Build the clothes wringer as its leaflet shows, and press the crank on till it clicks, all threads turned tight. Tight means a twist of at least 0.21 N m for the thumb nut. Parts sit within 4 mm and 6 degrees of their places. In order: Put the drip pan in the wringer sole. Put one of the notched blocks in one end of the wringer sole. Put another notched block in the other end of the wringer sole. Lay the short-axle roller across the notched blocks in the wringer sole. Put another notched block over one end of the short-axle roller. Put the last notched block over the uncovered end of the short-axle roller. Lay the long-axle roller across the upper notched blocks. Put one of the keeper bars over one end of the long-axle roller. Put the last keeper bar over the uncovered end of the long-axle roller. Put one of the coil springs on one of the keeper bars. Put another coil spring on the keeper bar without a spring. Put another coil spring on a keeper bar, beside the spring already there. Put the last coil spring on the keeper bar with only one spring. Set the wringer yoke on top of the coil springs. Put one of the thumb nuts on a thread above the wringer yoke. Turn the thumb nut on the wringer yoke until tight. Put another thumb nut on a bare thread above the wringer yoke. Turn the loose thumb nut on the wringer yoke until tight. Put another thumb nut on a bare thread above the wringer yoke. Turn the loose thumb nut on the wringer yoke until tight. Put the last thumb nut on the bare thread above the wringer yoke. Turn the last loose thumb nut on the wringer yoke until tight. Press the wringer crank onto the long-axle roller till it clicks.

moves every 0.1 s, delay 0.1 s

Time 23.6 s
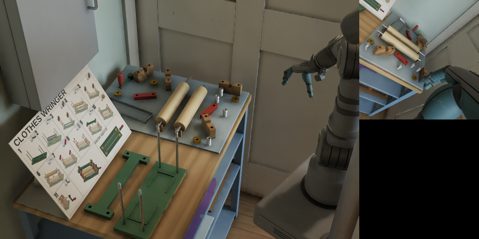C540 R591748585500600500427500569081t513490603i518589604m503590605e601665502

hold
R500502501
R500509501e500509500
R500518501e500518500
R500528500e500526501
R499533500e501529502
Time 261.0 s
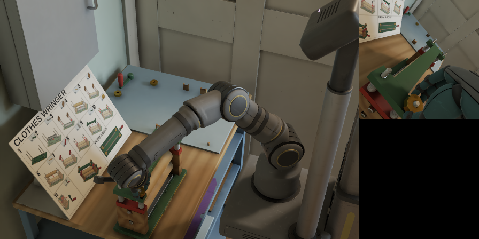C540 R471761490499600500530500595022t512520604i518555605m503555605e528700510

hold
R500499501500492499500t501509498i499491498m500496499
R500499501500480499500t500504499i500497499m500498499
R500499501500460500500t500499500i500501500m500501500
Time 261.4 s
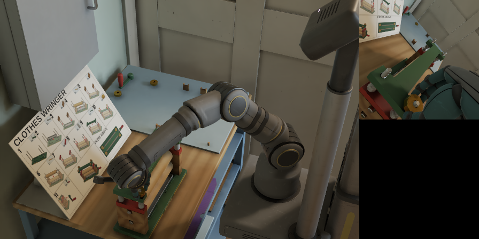C540 R471761490500600500528500596023t513520604i518556605m503555605e528700510

R499499501500443500500t500499500i500501500
R499498500500430500500t500498500i500502500m500502500
R500499500500423500500t499498500i500502500m500502500
R501499500500421500500t500495500i500506500m500506500
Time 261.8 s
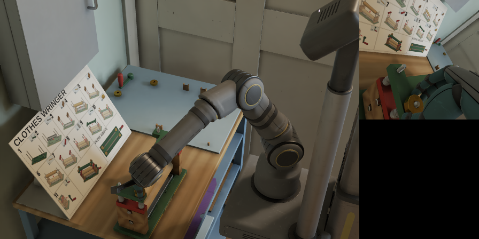C540 R471761489500600500471500596027t513518604i518558605m503557605e537694513

R501499501500421500500t500496500i500506500m500507500
R501499501501425500500t500498500
R501499501500429501500m501503500
R501499501500436501500i499501500
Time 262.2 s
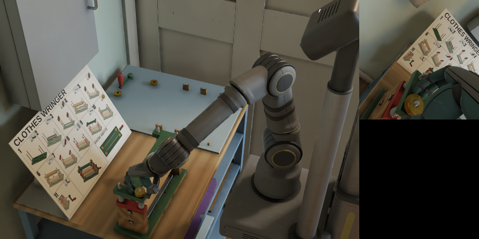C540 R471761489501600500410501544037t513514604i518564605m503564606e556686517

R499498501499443501500
R498498501499449502500
R497498502499451502500
R498498502499451502500
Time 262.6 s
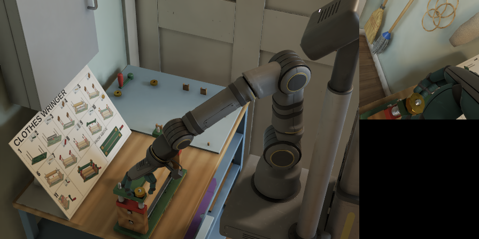C540 R472762489502600500401502485038t513514604i517565605m504564605e565684518

R498498502499450501500
R498498500499447501500
R498499499499440501500
R498499499499431501500
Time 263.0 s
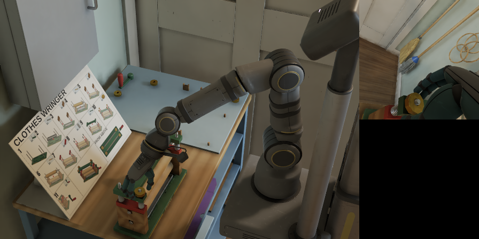C540 R472761489501600501422501438038t513514604i517565605m504564605e562685520

R499499500499425501500
R500499500498421500500
R501499501499420500500
R501500502499419499500
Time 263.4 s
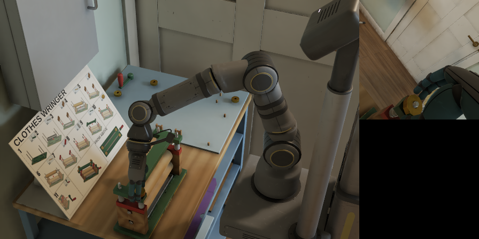C540 R471761489500600501487501401038t513514604i517565605m504564605e548688523

R501500503500420499500
R500500503500424499500
R500500503500444499500
R500500502500466499500
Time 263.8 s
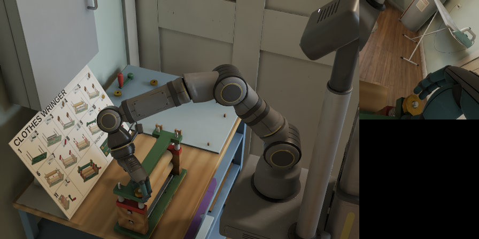C540 R471761489500600500565500424038t513514604i517565605m504564605e529698523

hold
hold
hold
hold
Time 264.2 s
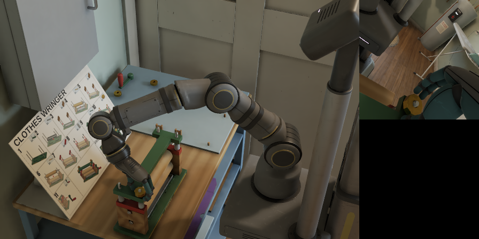C540 R471761489500600499579499438038t513514604i517565605m504564605e524703522

Rt500503501i500497500m500497500
R500500501500501500500t500505501i500495500m500495500
R500500501500502500500t500505500i500494500m500495500
Rt500505500i500494500m500495500
R500500501500502500500t500506500i500494500m500495500
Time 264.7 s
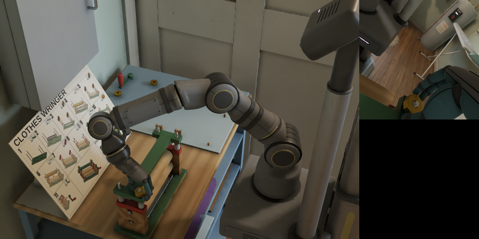C540 R471761489500600500578499438030t513518605i517560606m504560605e524703522

R501499501500503500500t500500499i500494500m500495500
R500499501500509500500t500499500i500499500m500495500
R500500501500518500500t500503499i500497499m500499499
R500500501500534500500t501513498i500493498m500498499
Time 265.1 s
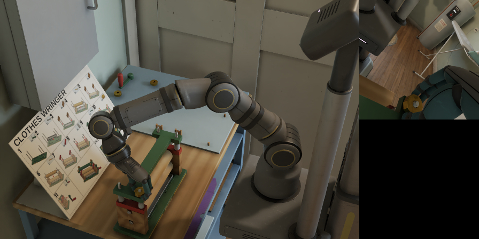C540 R472761489501600500576499435025t512518605i517557606m504555606e524702522

R500500502500549500500t502521495i500488496m500496498
R500499501500563500500t503525492i499484495m500493497
R500499501500572500500t504524492
R500499501500578500500
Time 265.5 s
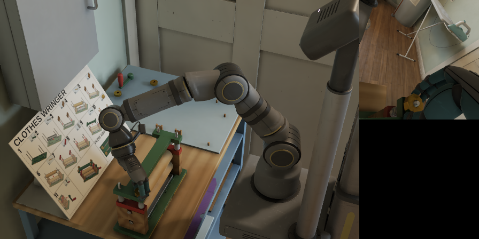C540 R471761489500600500543500410022t511521604i518556605m504555605e532696524

R500499501500581501500
R500499501500582501500t505523493
R500499501500580501500
R500499501499571501500
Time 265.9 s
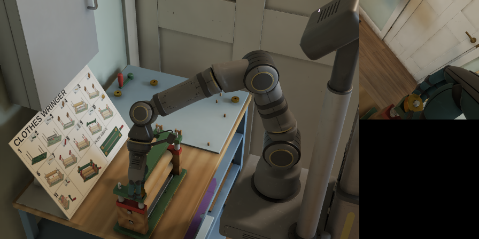C540 R471761489501600501462501407022t511521604i517556606m504555605e551687522

R500499502499561501500
R500499501499553501500
R500499501500548501500
R500499500500546501500
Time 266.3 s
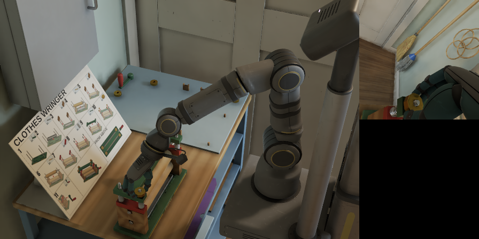C540 R471762489501600500411501454021t512522605i517557606m503555605e563684519

R500499500500546501500
R500499500500548501500
R500499501501556501500
R499499501501565501500
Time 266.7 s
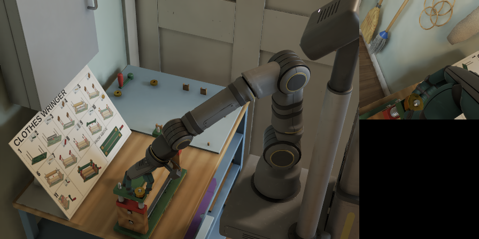C540 R471762489501600499400501501021t511522604i517557606m503556605e565684518

R499499501502574502500
R499499502502578502500
R499499502502570502500
R500499502502558501500t507522493i499483494
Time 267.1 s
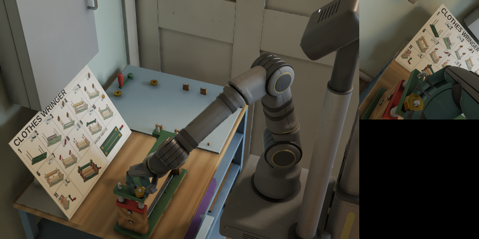C540 R471761489501600499425502566021t510522604i518557606m504556605e553687517

R500499502502538500500
Rt511523492
hold
hold
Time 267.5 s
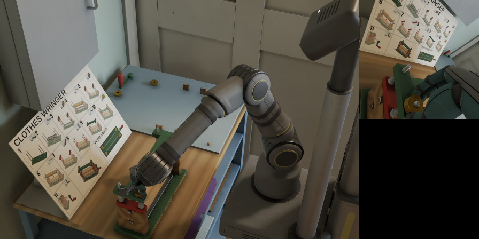C540 R471761489500600500465500594021t508521604i518555605m504556605e540691514

R501499501500502500500
Rt513524492
hold
hold
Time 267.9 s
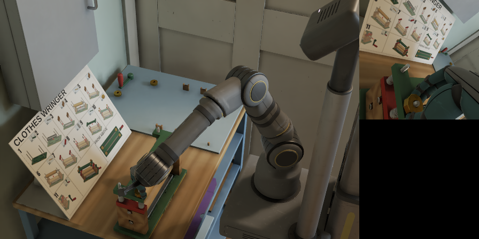C540 R471761489500600500468499595021t508521604i518555605m504555605e540692514

R500499501500516500500
R500499501500529500500t513524492
R500499501500530500500
hold
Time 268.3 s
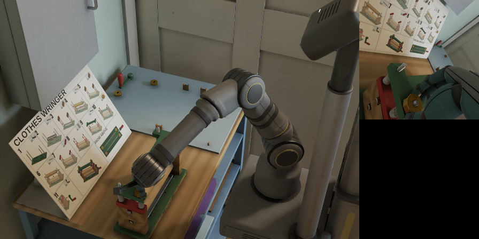C540 R471761490500600500483500599021t508521604i518556606m504554605e538693513

Rt515524491m500494498
hold
Rt515523492i499483494m500497499
hold
